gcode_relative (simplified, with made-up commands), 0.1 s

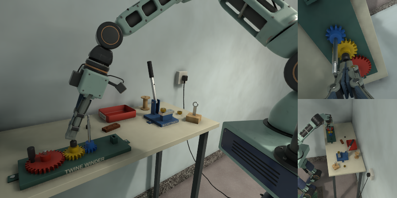R 209 553 86, -9 37 -93, -97 -24 -1, 0. Camera -257 454 316, 93 -23 -27, -23 -97 5

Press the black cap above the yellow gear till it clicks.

G91 G1 X0.0 Y0.0 Z-3.5
